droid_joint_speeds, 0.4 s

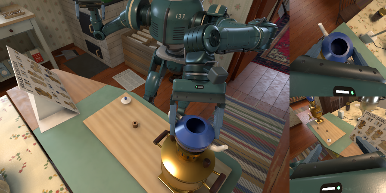R joints 10 58 64 133 -67 103 -3, 286 -346 362, 72 52 -46, 63 -77 13, 110. L joints 110 34 -93 62 -108 80 49, 684 305 323, 58 22 -79, 35 -94 0, 89. Torso joints 317. Base. Camera 930 323 672, -60 -36 -71, -47 88 -4

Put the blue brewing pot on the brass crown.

[0.00, 0.00, 0.00, 0.00, 0.00, 0.00, 0.00, 0.00, -0.03, 0.02, -0.01, 0.06, -0.02, -0.02, 0.05, 0.28, 0.000, 0.000, 0.000, 0.000]
